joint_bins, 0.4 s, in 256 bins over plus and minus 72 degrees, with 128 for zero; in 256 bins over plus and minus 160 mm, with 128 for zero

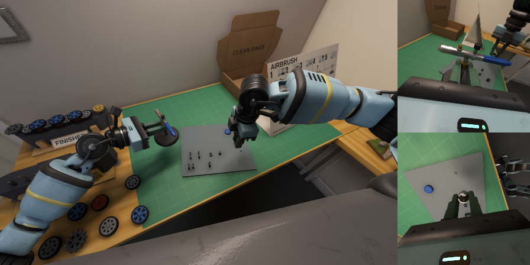R joints 103 48 -87 111 -98 88 -22, 459 -216 906, 0 0 -100, -100 8 0, 23. L joints 53 30 -37 104 -96 40 -39, 539 32 961, 38 -90 -21, -92 -39 1, 13. Torso joints 438. Base. Head -11 50. Camera 172 -15 1344, 62 -13 -77, -20 -98 0

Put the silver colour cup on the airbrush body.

140 110 130 117 139 136 72 50 128 128 128 128 128 128 128 1 128 128 128 128 128 128
